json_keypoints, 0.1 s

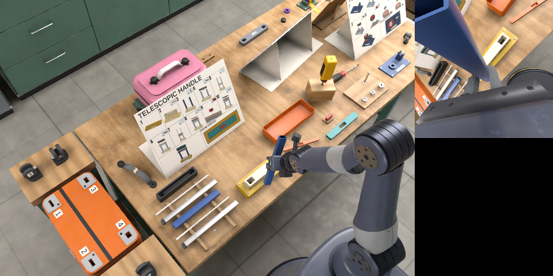R 469 -56 987, 47 -6 -88, -53 -81 -23, 23. Base. Camera 109 549 2189, 42 -35 -84, -65 -76 0
{"arm": {"points": [412.5, -48.2, 1093.1, 480.4, -38.2, 992.4, 457.3, -73.5, 982.6]}, "base": [0.0, 0.0, 0.000]}

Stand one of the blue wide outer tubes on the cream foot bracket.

{"arm": {"points": [405.0, -85.6, 1087.6, 479.1, -91.3, 992.9, 470.8, -109.3, 989.6]}, "base": [-0.2, 0.1, 0.000]}
